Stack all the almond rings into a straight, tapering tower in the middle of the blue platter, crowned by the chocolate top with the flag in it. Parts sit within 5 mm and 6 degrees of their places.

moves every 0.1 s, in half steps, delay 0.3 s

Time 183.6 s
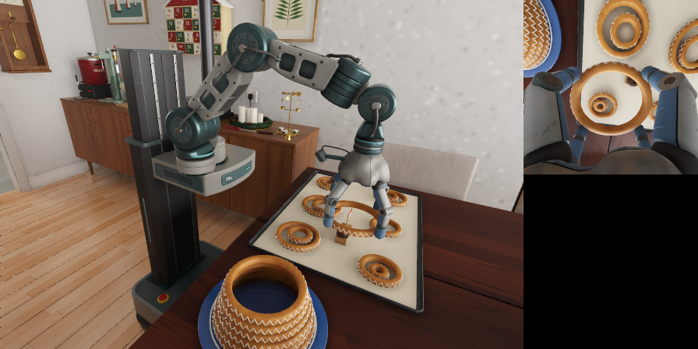C525 R555587381501600500590500543135t500423657i579500658m500578658r423500658e491499410

R416496430
R418500431
R421500431
R422502432
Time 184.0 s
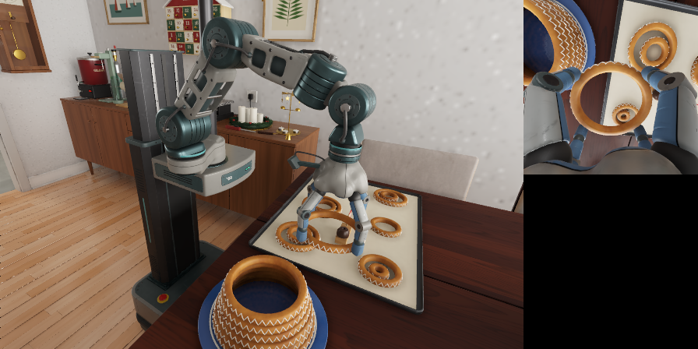C525 R537586365500600500590500543135t500423657i579500658m500578658r423500658e480498405

R426504437
R434506444
R441506451
R452510460
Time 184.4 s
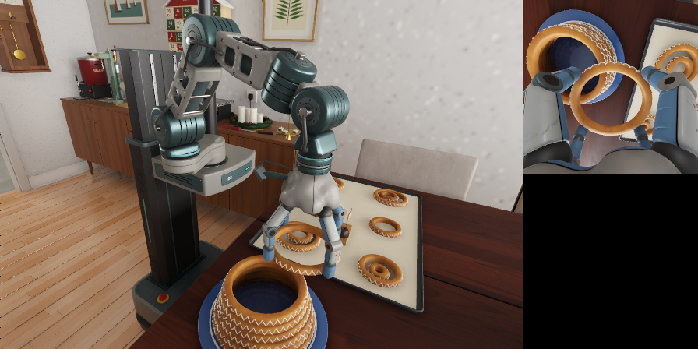C525 R518587349500600500590500543135t500423657i579500658m500578658r423500658e472498399

R462514466
R476518478e491514485
R489522488e494514491
R495520497
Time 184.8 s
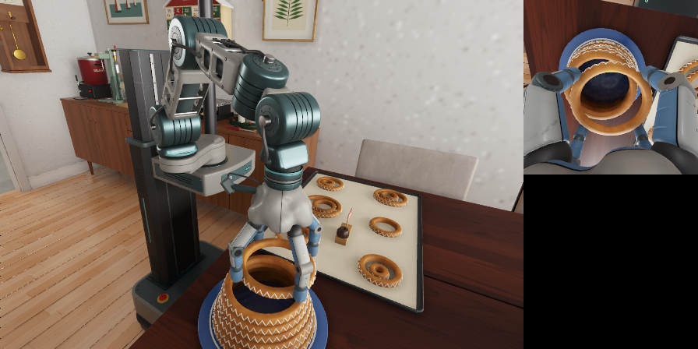C525 R508588341500600500590500543135t500423657i579500658m500578658r423500658e467500395

R500514500
hold
hold
Rt500504501i495500501m500494501r505500501
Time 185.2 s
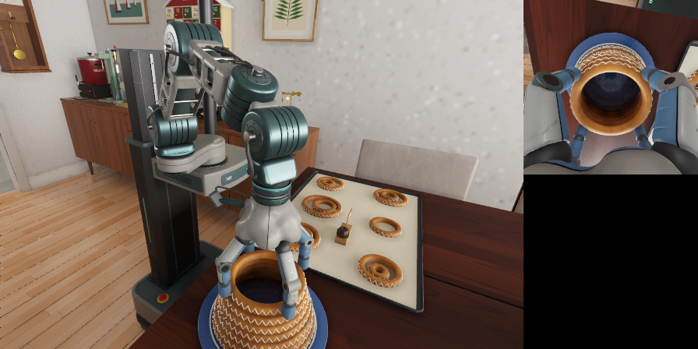C525 R505593338500600500590500543135t500423657i579500658m500578658r423500658e466502393

R500498500t500501500i498500500m500498500r502500500
R500488500t500499500i501500500m500501500r499500500
R501476503t500497500i503500500m500503500r497500500
R504466509t500495500i505500500m500505500r495500500
R510462521t500487500i516500498m500516499r484500499
